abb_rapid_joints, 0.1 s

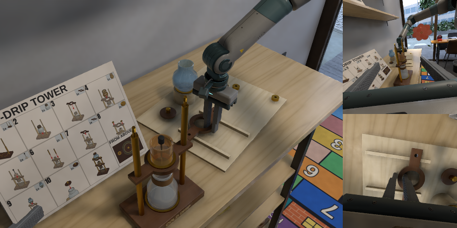R joints 85 35 -125 93 -98 53 -27, 588 -240 834, 0 0 -100, 100 0 0, 19. L joints -2 67 -6 97 152 -69 87, 484 358 1112, 19 -98 -10, -98 -19 0, 128. Torso joints 837. Camera 189 480 1611, 46 -59 -67, -78 -62 1
T_ROB_R: MoveAbsJ [84.9,34.7,-124.8,93.4,-97.9,52.8,-27.2], vmax, fine, tool0;
T_ROB_R: g_MoveTo 19.3;
T_ROB_L: MoveAbsJ [-1.8,67.3,-6.3,97.4,151.7,-69.5,86.8], vmax, fine, tool0;
T_ROB_L: g_MoveTo 128.0;
Set_torso [837.1];

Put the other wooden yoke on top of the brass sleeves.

T_ROB_R: MoveAbsJ [85.0,34.7,-124.8,93.4,-97.8,52.9,-27.0], vmax, fine, tool0;
T_ROB_R: g_MoveTo 0.2;
